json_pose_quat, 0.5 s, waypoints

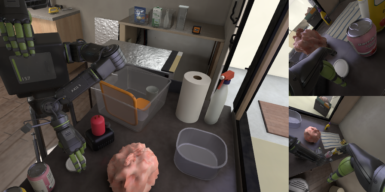R 360 35 444, 0 0 -100, 100 0 0, 96, tips 15 -12 123, 21 106 124, 4 106 125, -13 107 122, -28 104 102. L 512 77 37, 3 1 -100, -93 -36 -3, 96, tips 15 12 123, 23 -106 124, 6 -106 125, -10 -40 66, -21 -39 60. Camera 999 99 676, -71 39 -59, 44 90 7
{"right": {"position": [0.360, 0.035, 0.444], "rotation": [0.000, -0.707, -0.707, 0.001], "gripper": 0.096, "thumb": [0.015, -0.012, 0.123], "index": [0.021, 0.106, 0.124], "middle": [0.004, 0.106, 0.125], "ring": [-0.013, 0.107, 0.122], "little": [-0.028, 0.104, 0.102]}, "left": {"position": [0.512, 0.077, 0.037], "rotation": [0.012, -0.826, 0.564, -0.007], "gripper": 0.096, "thumb": [0.015, 0.012, 0.123], "index": [0.023, -0.106, 0.124], "middle": [0.006, -0.106, 0.125], "ring": [-0.010, -0.040, 0.066], "little": [-0.021, -0.039, 0.060]}}

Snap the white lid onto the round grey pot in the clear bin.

{"right": {"rotation": [0.000, -0.707, -0.707, 0.000]}, "left": {"position": [0.513, 0.080, 0.032], "rotation": [0.016, -0.826, 0.564, -0.008], "thumb": [0.015, 0.010, 0.123], "index": [0.023, -0.102, 0.125], "middle": [0.006, -0.105, 0.125]}}
